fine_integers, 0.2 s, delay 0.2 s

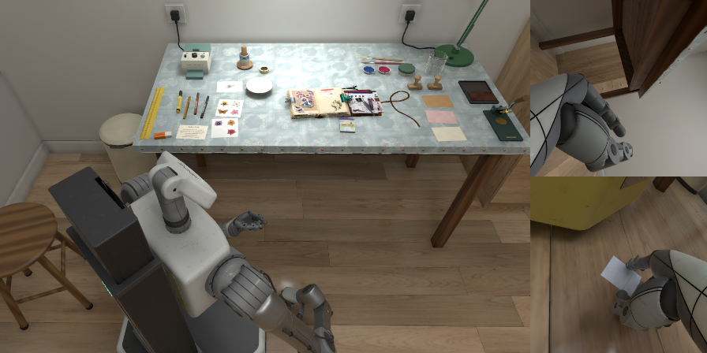R 370 -152 4, 0 -7 -100, -14 99 -7, 5, tips 24 72 117, 26 139 121, 7 47 80, -11 43 71. L 358 4 503, 18 -89 42, -98 -15 10, 2, tips 16 -37 134, 17 -64 136, 7 -47 80, -11 -44 71. Camera -190 -584 1666, 46 48 -75, 71 -70 0
36960,-15216,393,2255,-31297,1175,479,2360,7199,11727,2649,13902,12065,679,4692,8012,-1076,4342,7140,35783,415,50308,10181,-7426,14644,214,1632,-3715,13443,1677,-6441,13591,708,-4659,7974,-1081,-4396,7089

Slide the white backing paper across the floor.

37022,-16071,181,2354,-31287,2249,0,2378,7239,11704,2648,12811,12776,678,4683,8012,-1074,4342,7149,35795,425,50299,10183,-7426,14643,248,1621,-3703,13458,1658,-6406,13583,705,-4660,7985,-1082,-4396,7073
